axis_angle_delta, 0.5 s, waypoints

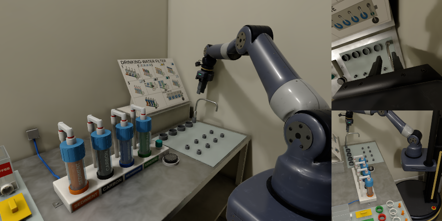R 701 -203 205, 21 6 -97, 28 -96 0, 30. Base. Camera -82 498 418, 82 -49 -31, -51 -86 1

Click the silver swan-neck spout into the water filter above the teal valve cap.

position: 2.2 0.3 -8.3; rotation: -0.57 -0.61 0.55 0.5
base: 0.0 0.0 0.0
